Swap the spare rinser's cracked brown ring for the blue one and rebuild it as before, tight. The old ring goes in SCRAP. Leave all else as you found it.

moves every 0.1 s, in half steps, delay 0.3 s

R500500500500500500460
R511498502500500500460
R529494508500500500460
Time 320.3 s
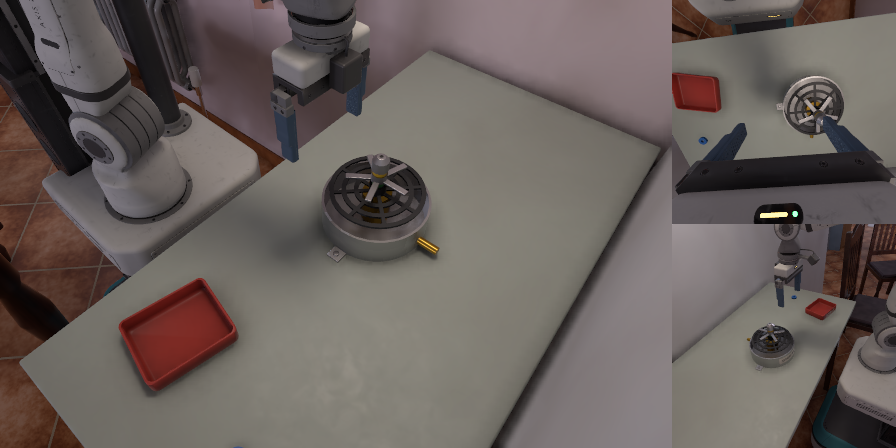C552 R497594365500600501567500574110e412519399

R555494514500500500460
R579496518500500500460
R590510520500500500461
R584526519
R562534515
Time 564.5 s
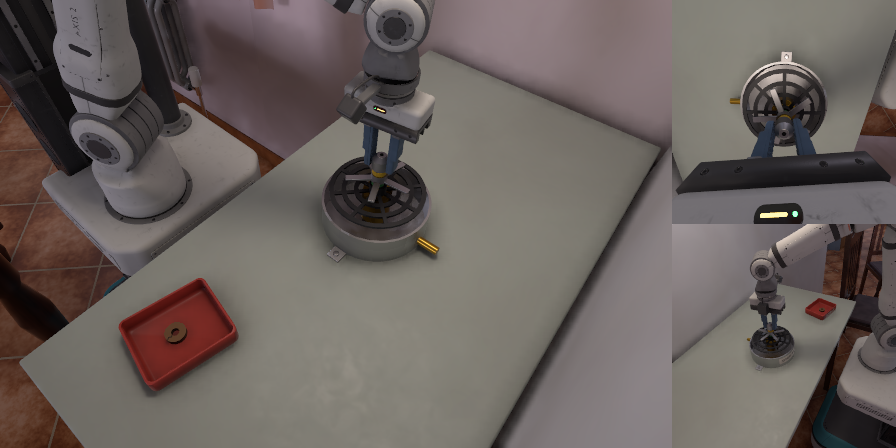C552 R518617374500600500421499562026e434522394

R500502500499608498500
R500502500499608498500
R500502500499608498500
R500502500499610498500
R500502500500610500500
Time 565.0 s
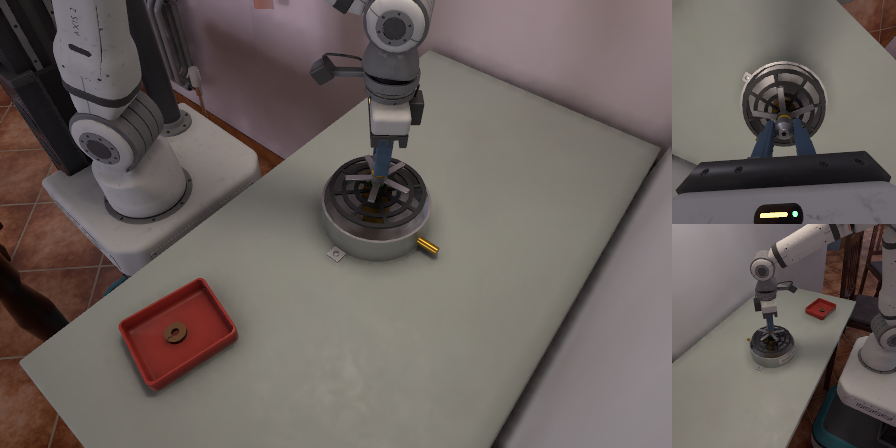C552 R518617374500600501512499599026e434522394

R500502500500608500500
R500502500500608500500
R500502500500608500500
R500502500500608500500
R500502500500608500500
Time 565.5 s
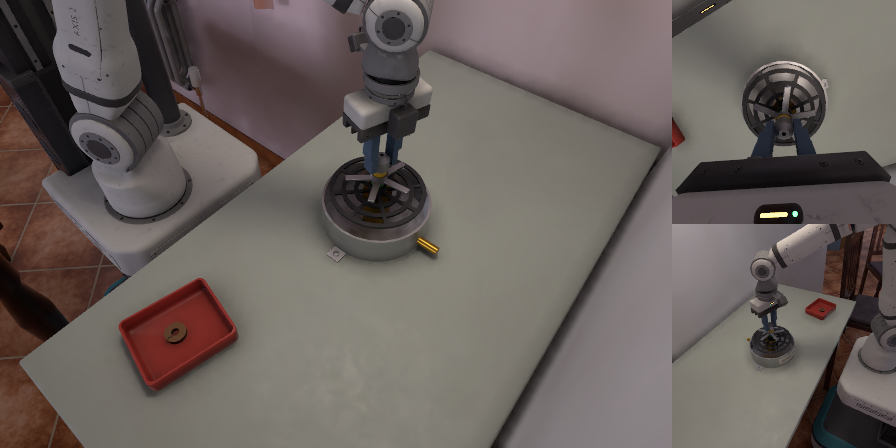C552 R518617374500600500591500541026e434522394

R500502500500610500500
R500502500500610500500
R500502500499608498500
R500502500499608498500
R500502500500602500510
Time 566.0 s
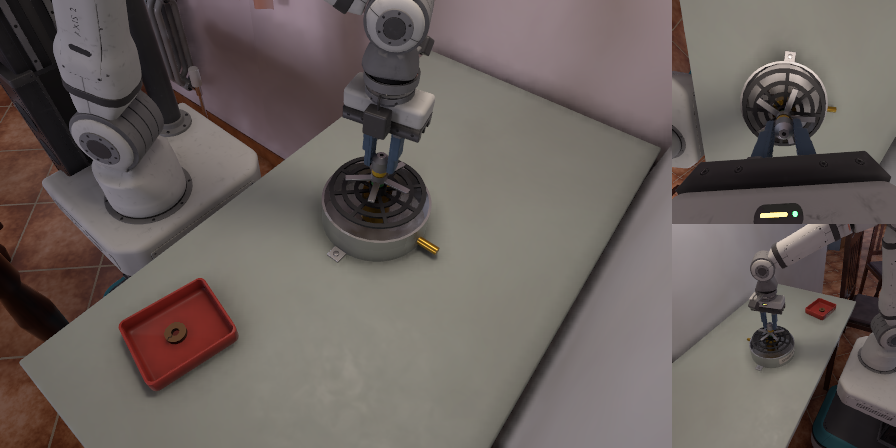C552 R518617374500600500583500444026e434522394

R500502500500570500509
R500502500499536498500
R500500500499514498500
hold
hold
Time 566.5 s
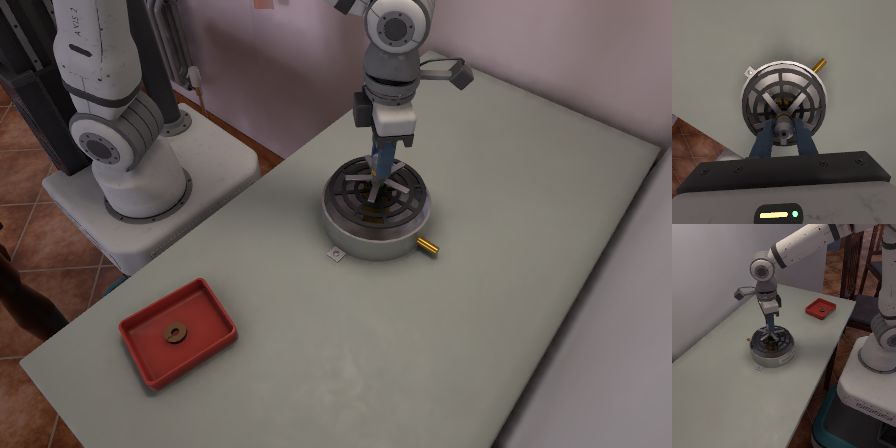C552 R518617374499600500511501401029e435522394

hold
hold
R500498500500454500500
R500498500500410500500
R500500500500394500500
R500500500498392501500
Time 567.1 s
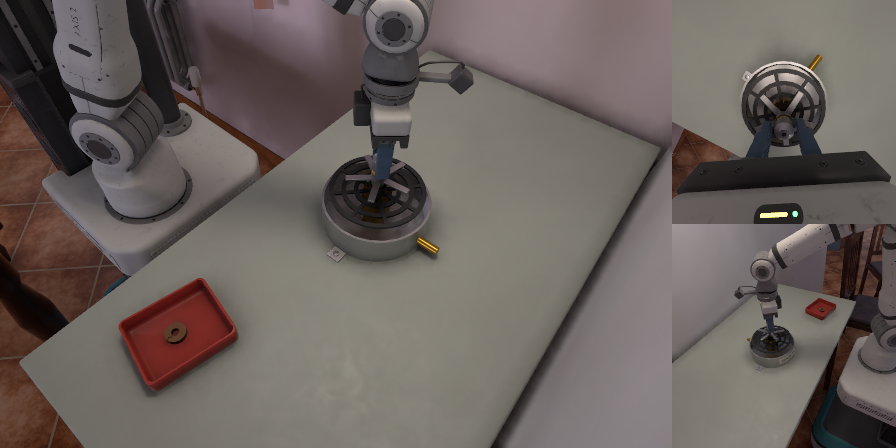C552 R518617374500600500506500400035e434522394

R500500500499392503500
R500500500501392502500
R500500500500392500500
R500498500500392500500
R500498500500392500500
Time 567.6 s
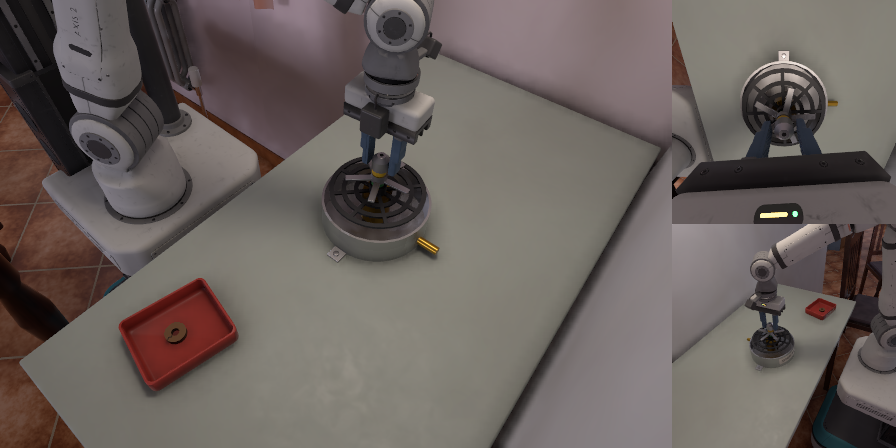C552 R518617374500600500587500451035e434522394

R500500500500390500500
R500500500500390500500
R500500500499392503500
R500500500499392503500
R500498500500392500500
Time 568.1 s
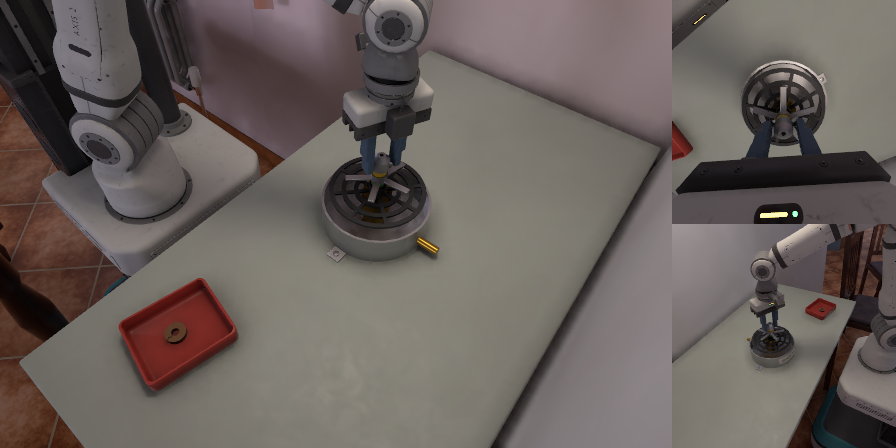C552 R518617374501600500587499549035e434522394

R500498500500392500500
R500500500500392500500
R500500500500392500500
R497498499500392500500
R498500501498392501500
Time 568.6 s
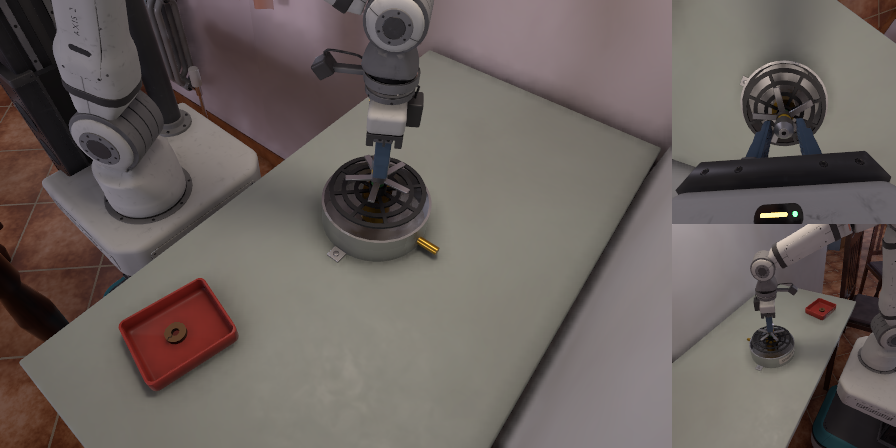C552 R518617374500600500504500600035e434522394

R500500500498392501500
R500500500500392500500
R500500500500392500500
R500500500500392500500
R500500500498392501500
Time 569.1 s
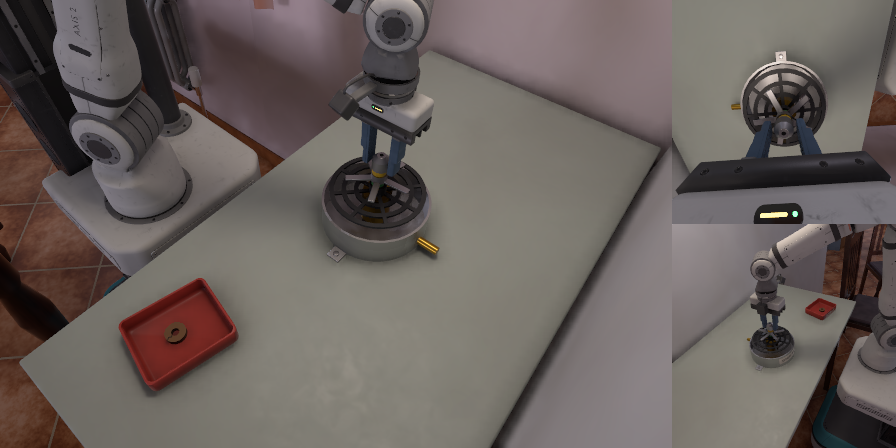C552 R518617374500600500417500556035e434522394

R500500500498392501500
R500500500501390502500
R500500500501390502500
R500500500500398500465
R500498500500430500500
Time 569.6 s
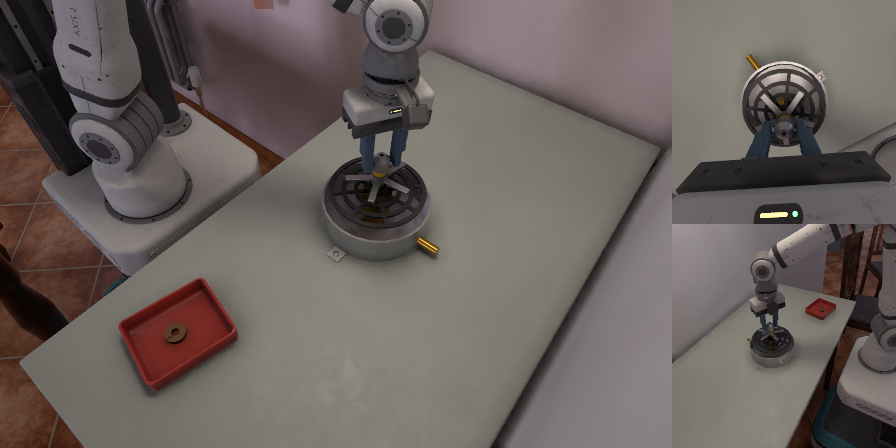C552 R518617374500600500405500468035e434522394

R500498500500464500500
hold
hold
R500500500500500500500
hold
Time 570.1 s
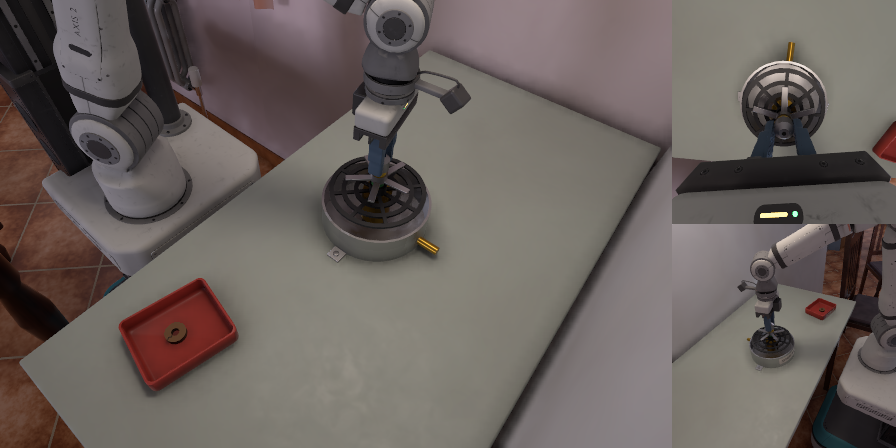C552 R518617374500600500454500411026e434522394

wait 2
R500500500499546498500
R500500500499590498500
R500500500500606500500
R500500500500608500500
R500500500500608500500
R500502500501608497500
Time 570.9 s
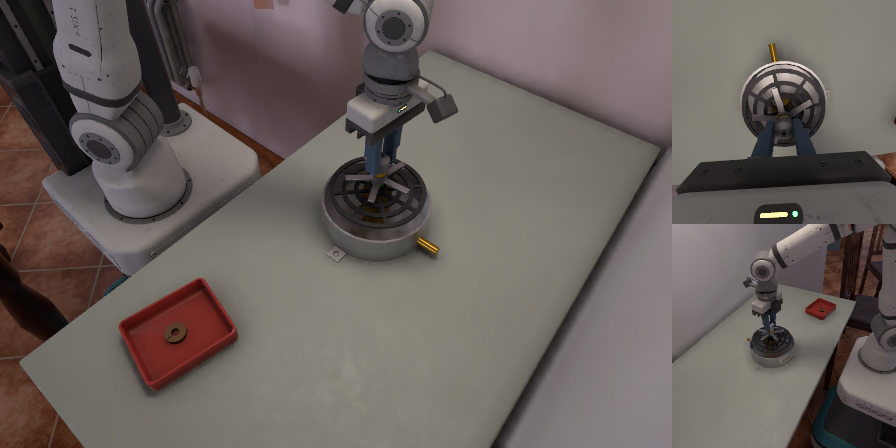C552 R518617374500600500421500439026e434522394

R500502500499610498500
R500502500499610498500
R500502500499608498500
R500502500499608498500
R500502500499608498500
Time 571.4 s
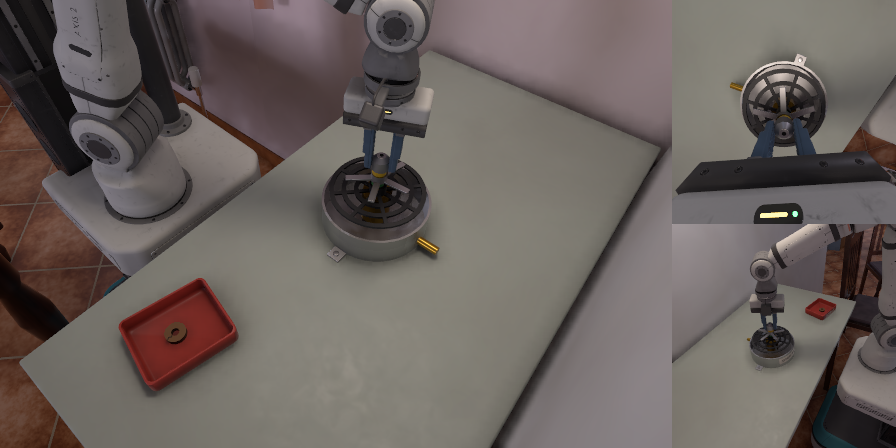C552 R518617374499600500407500536026e434522394

R500502500499608498500
R500502500499608498500
R500502500499608498500
R500502500499610498500
R500502500499610498500
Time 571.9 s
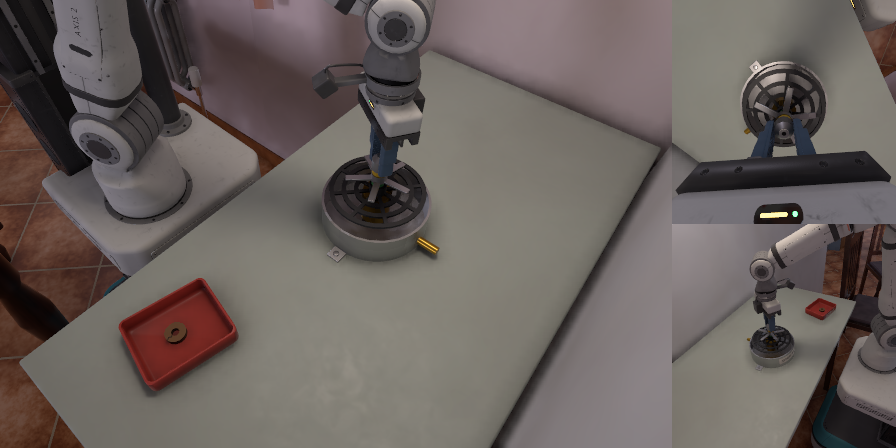C552 R518617374499600501481499598026e435522394

R500502500499608498500
R500502500499608498500
R500502500500608500500
R500502500500608500500
R500502500500608500500
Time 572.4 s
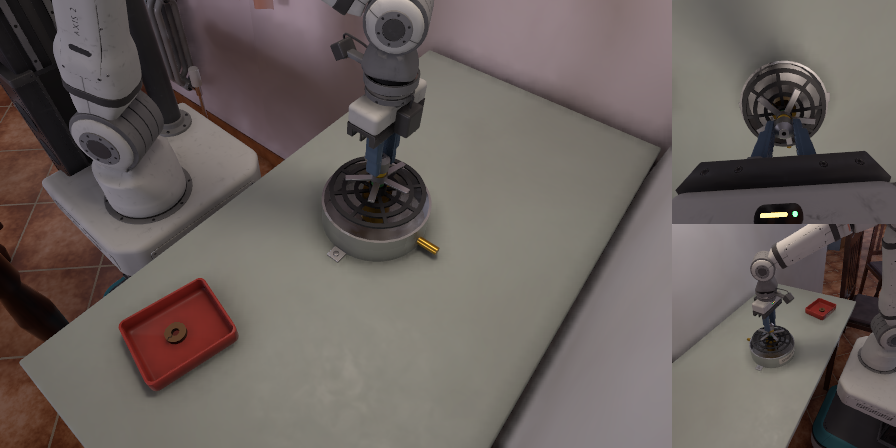C552 R518617374500600500574500567026e434522394

R500502500500610500500
R500502500500610500500
R500502500500608500500
R500502500499608498500
R500502500499608498500
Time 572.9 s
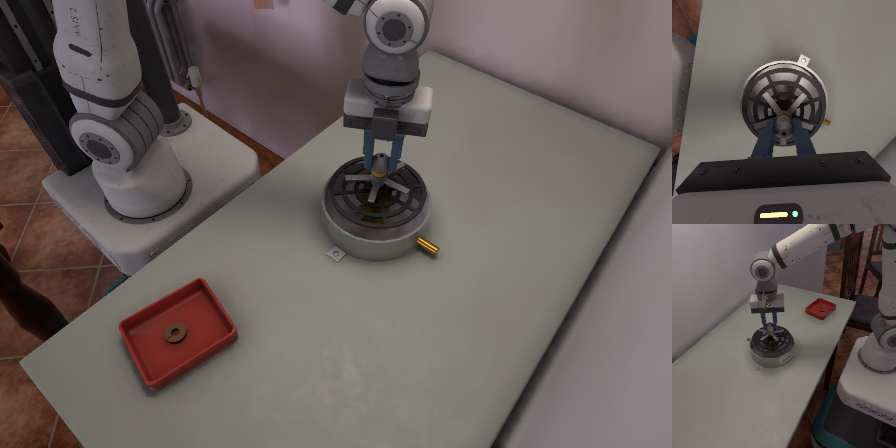C552 R518617374500600500596500471026e434522394

R500502500499608498500
R500502500499602498510
R500502500499572498509
R500500500499536498500
R500498500500514500500
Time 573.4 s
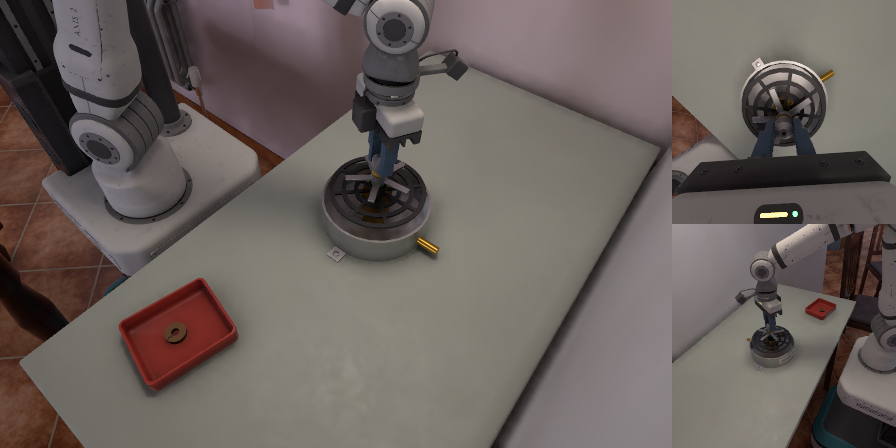C552 R518617374500600500536501407026e434522394

hold
hold
R500500500
hold
hold
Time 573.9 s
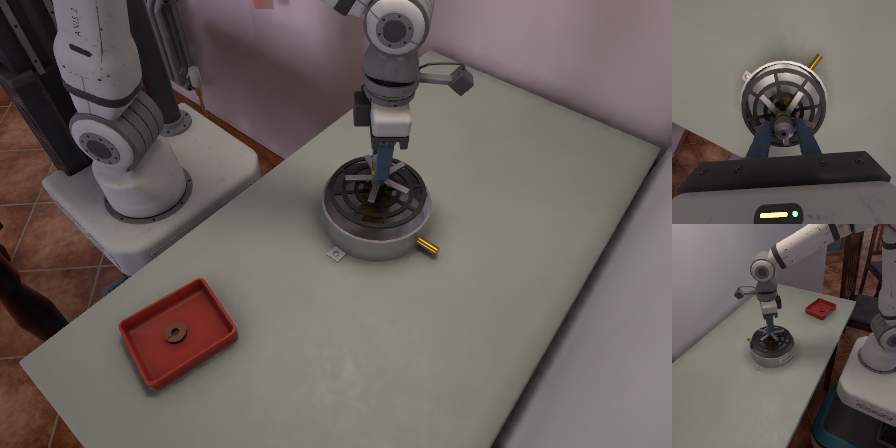C552 R518618374500600500501500400035e434522394

R500500500500454500500
R500500500500410500500
R500500500500396500500
R500498500500394500500
R500498500500394500500
R500498500500394500500
R500500500500394500500
